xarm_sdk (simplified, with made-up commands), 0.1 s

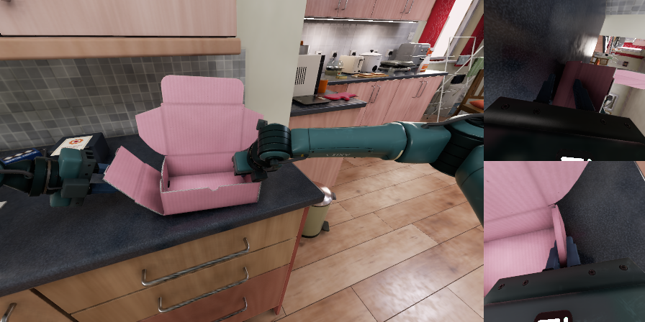R 541 -114 29, 63 11 -77, 8 -99 -7, 9. L 512 189 74, 46 -72 -52, 17 -51 85, 36. Base. Camera 116 -17 356, 82 -16 -55, -19 -98 0
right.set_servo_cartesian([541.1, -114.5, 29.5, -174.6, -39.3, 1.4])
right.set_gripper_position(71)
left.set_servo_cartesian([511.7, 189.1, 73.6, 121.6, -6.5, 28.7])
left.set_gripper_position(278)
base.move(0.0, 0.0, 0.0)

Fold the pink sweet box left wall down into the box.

right.set_servo_cartesian([542.1, -112.9, 22.4, -180.9, -40.1, 5.4])
right.set_gripper_position(50)
left.set_servo_cartesian([516.7, 168.0, 78.1, 119.7, -12.3, 33.0])
left.set_gripper_position(448)
base.move(-0.2, 0.0, 0.0)
